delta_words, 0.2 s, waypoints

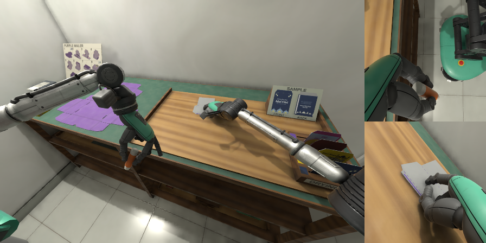R 114 446 501, -5 97 24, -19 -25 95, 0, tips 33 78 95, 29 115 119, 5 40 64, -10 37 59, -22 38 55. L -166 315 203, -47 79 -40, -85 -53 -5, 12, tips 16 -32 124, 21 -59 127, 4 -58 126, -23 -133 110, -20 -37 55. Base. Head 18 29. Camera 1204, -5 67 74, 100 7 0

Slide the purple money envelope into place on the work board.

R right 4 down 2 near 43 tipnear 1t500500500i500493502m500499501r500500500l500500500 L right 0 close 12t501489497i499508497m500505498l500501501 B500500500
